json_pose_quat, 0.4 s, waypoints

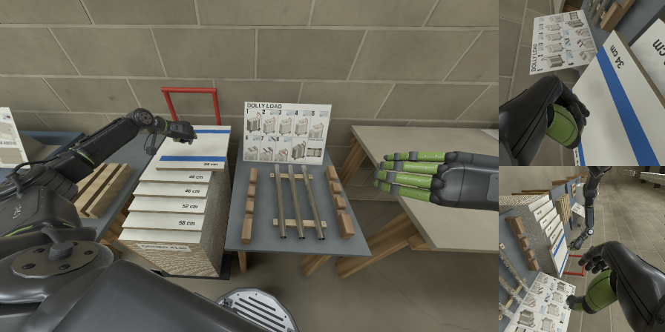R 384 -163 385, 64 45 -63, -44 88 17, 57, tips 15 11 124, 21 83 125, 3 82 126, -12 82 122, -28 84 110. L 556 487 175, 45 25 -86, -51 86 -2, 0, tips 21 -44 80, 18 -47 124, 6 -43 75, -10 -40 66, -23 -39 60. Base. Head 21 46. Camera 97 29 633, 65 25 -72, 35 -94 0
{"right": {"position": [0.384, -0.163, 0.385], "rotation": [0.393, -0.174, 0.886, 0.175], "gripper": 0.057, "thumb": [0.015, 0.011, 0.124], "index": [0.021, 0.083, 0.125], "middle": [0.003, 0.082, 0.126], "ring": [-0.012, 0.082, 0.122], "little": [-0.028, 0.084, 0.110]}, "left": {"position": [0.556, 0.487, 0.175], "rotation": [0.261, -0.258, 0.928, 0.061], "gripper": 0.000, "thumb": [0.021, -0.044, 0.080], "index": [0.018, -0.047, 0.124], "middle": [0.006, -0.043, 0.075], "ring": [-0.010, -0.040, 0.066], "little": [-0.023, -0.039, 0.060]}, "base": [0.000, 0.000, 0.000], "head": [0.361, 0.799]}

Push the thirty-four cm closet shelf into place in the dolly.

{"right": {"position": [0.384, -0.164, 0.385], "rotation": [0.393, -0.173, 0.886, 0.175], "thumb": [0.016, 0.010, 0.124], "ring": [-0.012, 0.083, 0.122], "little": [-0.027, 0.084, 0.110]}, "left": {"position": [0.636, 0.365, 0.164], "rotation": [0.270, -0.146, 0.941, 0.143], "index": [0.017, -0.047, 0.125], "ring": [-0.010, -0.041, 0.067]}}
